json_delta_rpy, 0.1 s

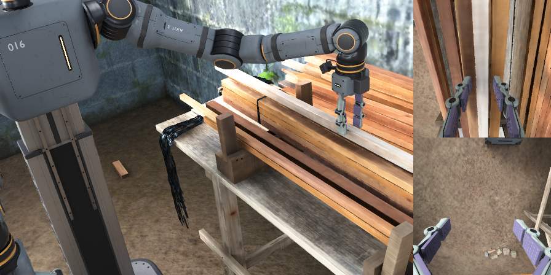R 641 -216 265, 0 0 -100, 0 100 0, 106. L 480 617 219, 0 0 -100, 3 100 0, 40. Camera 1232 -156 836, -78 38 -50, 51 85 -14

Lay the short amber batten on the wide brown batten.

{"left": {"position": {"x": -3.2, "y": -18.6, "z": 3.3}}}
